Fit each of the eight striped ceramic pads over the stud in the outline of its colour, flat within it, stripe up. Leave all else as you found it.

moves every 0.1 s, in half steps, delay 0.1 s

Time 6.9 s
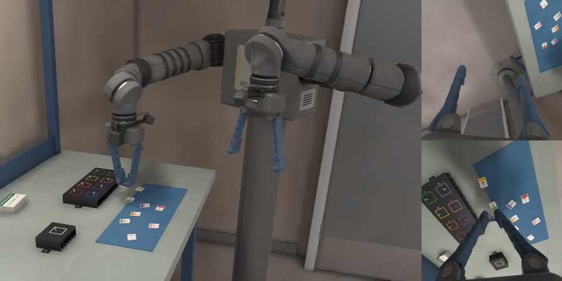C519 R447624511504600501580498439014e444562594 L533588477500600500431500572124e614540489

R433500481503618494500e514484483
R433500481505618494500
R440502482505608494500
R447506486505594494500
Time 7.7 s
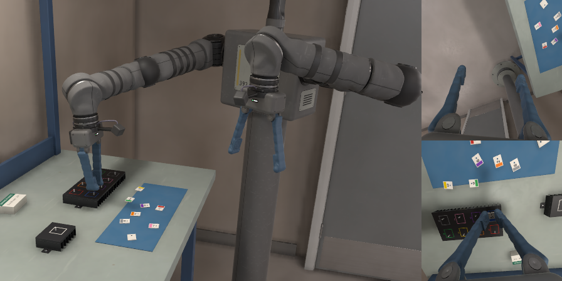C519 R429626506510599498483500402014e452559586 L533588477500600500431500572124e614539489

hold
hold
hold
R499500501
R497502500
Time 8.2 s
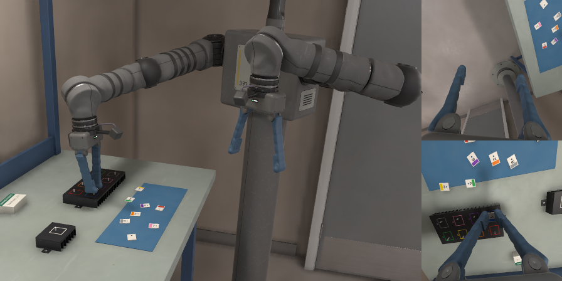C519 R429627506510599498481500402014e452559586 L533588477500600500431500572124e614540489

R496504502501502501500
R497504500
R497504500
R499504499
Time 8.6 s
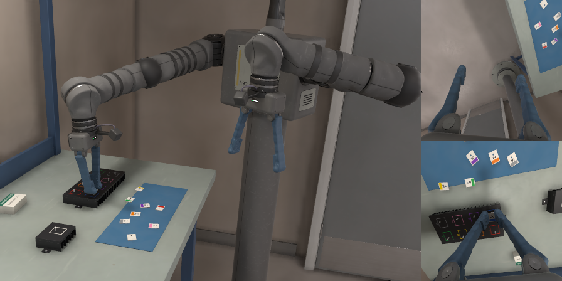C519 R429628506509600498480500402014e453559585 L533588477500600500431500572124e614540489

R500506500
R501506499
R500508500
R500508500
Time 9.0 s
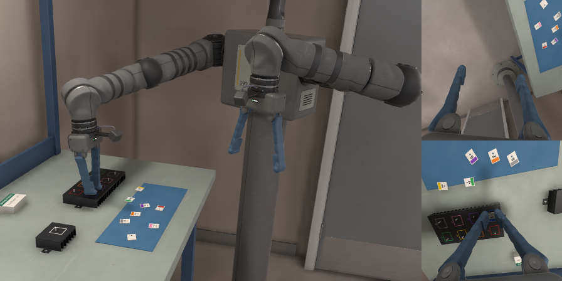C519 R429629506509600498481500402014e454559585 L533588477500600500431500572124e614540489

R500508500
R500508500
R500508500
hold
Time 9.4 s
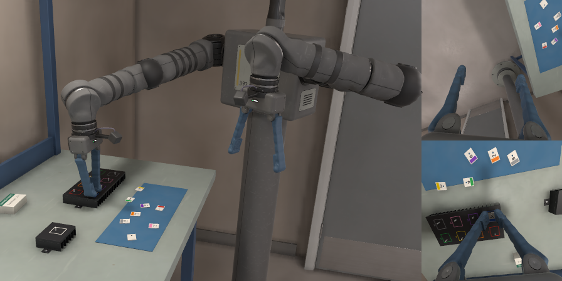C519 R429630506509600498481500402014e454560584 L533588477500600500431500572124e614540489

hold
hold
hold
R500502500500500500512
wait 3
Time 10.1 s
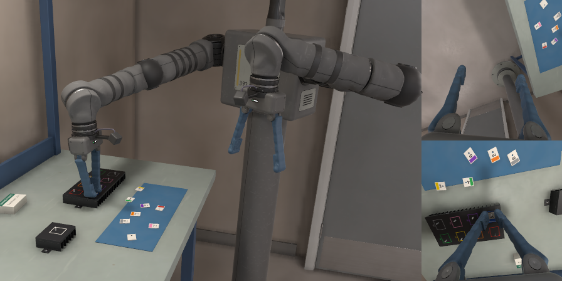C519 R428630506509600498480500402024e454560585 L533588477500600500431500572124e614540489

hold
hold
R501494499
R504484498
R517466494500496500500
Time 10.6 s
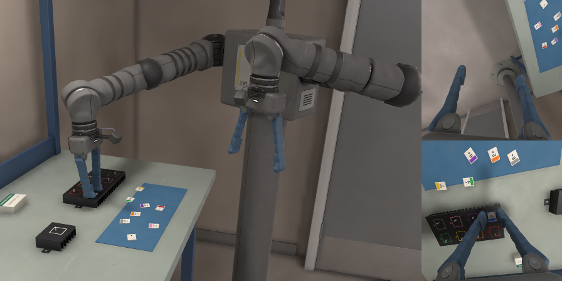C519 R429629506509600498481500402026e453560585 L533588477500600500431500572124e614540489

R534454487500492500500
R561458475500486500500
R585472464501482501500
R607488458500478503500
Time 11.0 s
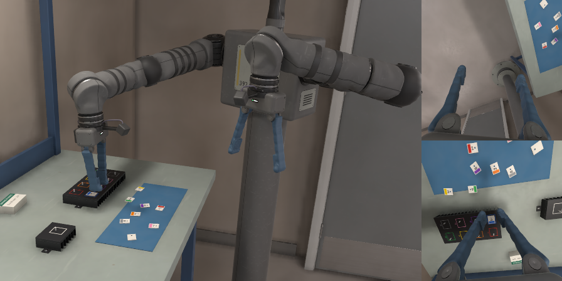C519 R437622503509600499487500401026e454557584 L533588477500600500431500572124e614540489

R614500453500478503500
R609512456500478503500
R595526463501482501500
R568538473500486500500
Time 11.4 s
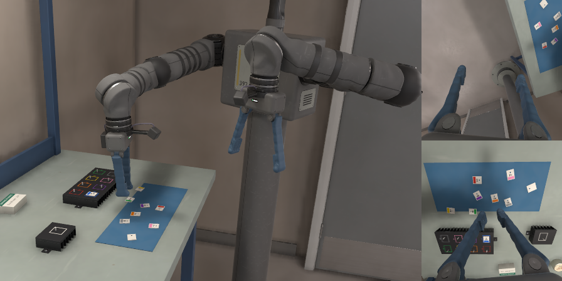C519 R456624495507600500500500400026e464558578 L533588477500600500431500572124e614539489

R542544484500492500500
R518540492
R506528497
R501516499
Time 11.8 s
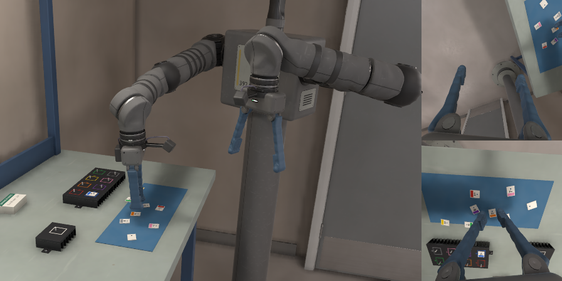C519 R461630493507600501504501400026e469560575 L533588477500600500431500572124e614539489

hold
hold
hold
R500508500
R500518500500498500500
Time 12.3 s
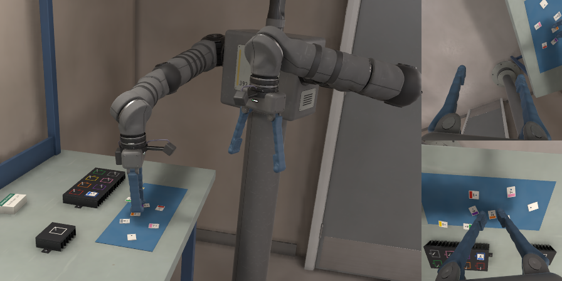C519 R461631493507600501504500400026e469561575 L533588477500600500431500572124e614540489

R500526500
R500526500
R500522500
R501516499
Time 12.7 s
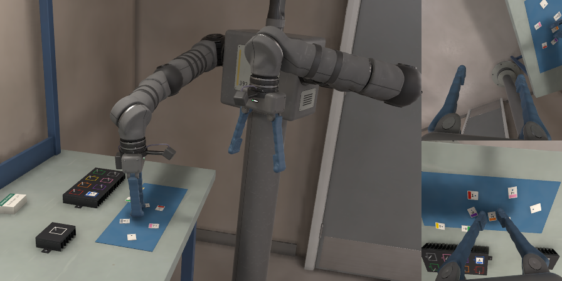C519 R461635493507600501504500400026e471563575 L533588477500600500431500572124e614540489

R501510499
hold
R500508500499500499490
R500508500499500499490
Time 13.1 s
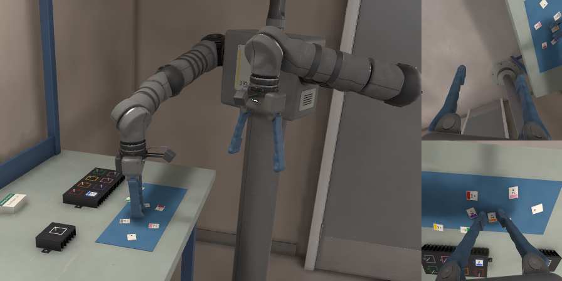C519 R461636493507600501504500400026e471563575 L533588477500600500431500572124e614540489

R500508500500500500490
hold
R501508499500500500490
R500506500499500499494
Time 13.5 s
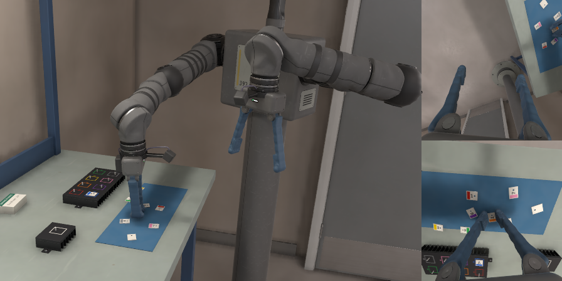C519 R461636493507600501504500400016e471563575 L533588477500600500431500572124e614540489

hold
R500506500500500500494
hold
hold
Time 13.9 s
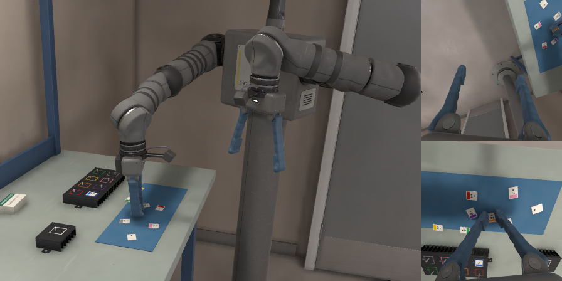C519 R461636493507600500504500400014e471563575 L533588477500600500431500572124e614540489

hold
R500496500
R499482501500496500500
R493460504497484500500
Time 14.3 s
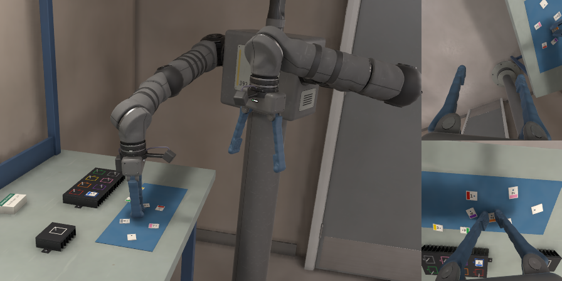C519 R461636493507600500505500400014e471563575 L533588477500600500431500572124e614540489

R483440512497468500500
R467438521496440502500
R454448529497416503500
R445470536496396504500
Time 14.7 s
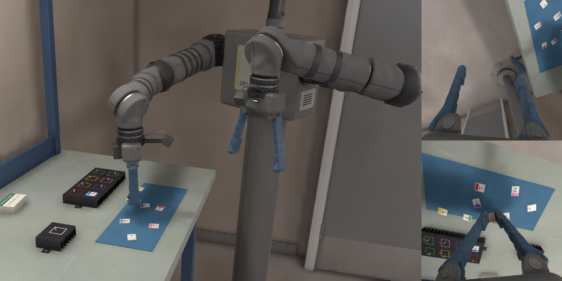C519 R457626496505600500534498406014e461559579 L533588477500600500431500572124e614540489

R439486539496386504500
R438498540497382506500
R439498539499380504500
R439500539499380504500
